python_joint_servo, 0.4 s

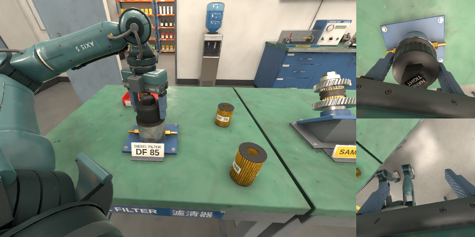R joints -15 135 41 95 -44 101 -148, 377 -298 251, 0 0 -100, 0 -100 0, 110. L joints 125 72 -98 119 -68 106 -121, 344 311 115, 0 -1 -100, 16 -99 1, 82. Torso joints 245. Base. Head 34 36. Camera 102 48 338, 67 45 -59, 55 -83 0
right.servo_j([-0.257, 2.352, 0.711, 1.657, -0.776, 1.768, -2.582])
right.gripper.move(0.110)
left.servo_j([2.179, 1.264, -1.718, 2.085, -1.181, 1.849, -2.119])
left.gripper.move(0.082)
torso.move(0.245)
base.move(0.000, 0.000, 0.000)
head.move(0.587, 0.630)

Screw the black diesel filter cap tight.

right.servo_j([-0.257, 2.351, 0.711, 1.658, -0.776, 1.768, -2.582])
left.servo_j([2.222, 1.264, -1.764, 2.091, -1.180, 1.836, -1.250])
head.move(0.584, 0.629)
